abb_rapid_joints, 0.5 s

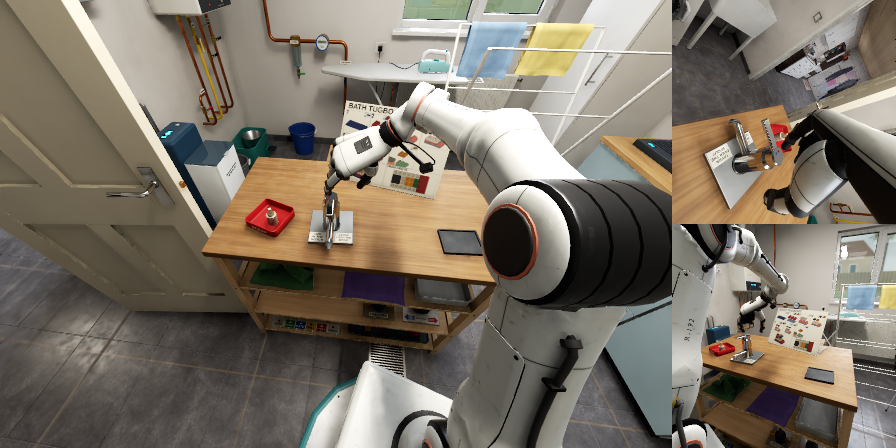R joints -24 20 84 20 89 -155, 541 390 187, 26 30 -92, -68 74 5, 51, tips 21 18 177, 25 119 180, 9 61 105, -14 57 93, -31 55 85. Torso joints 431. Base. Camera 15 190 646, 61 27 -74, 40 -92 0
MoveAbsJ [-23.7,19.9,84.0,20.4,89.4,-154.8], vmax, fine, tool0;
g_MoveTo 51.0;
Set_thumb [21.3,17.6,176.9];
Set_index [25.3,118.5,179.6];
Set_middle [9.1,61.3,105.2];
Set_ring [-14.0,57.4,93.4];
Set_little [-30.6,55.3,84.6];
Set_torso [431.3];
Set_base [0.0,0.0,0.0];

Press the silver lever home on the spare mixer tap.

MoveAbsJ [-26.3,3.4,96.1,20.4,87.3,-151.6], vmax, fine, tool0;
g_MoveTo 55.8;
Set_thumb [21.3,13.5,176.9];
Set_index [21.2,119.5,178.2];
Set_middle [9.1,61.3,105.3];
Set_ring [-14.0,57.5,93.5];
Set_little [-29.9,55.4,84.0];
Set_base [-0.1,-0.1,0.0];
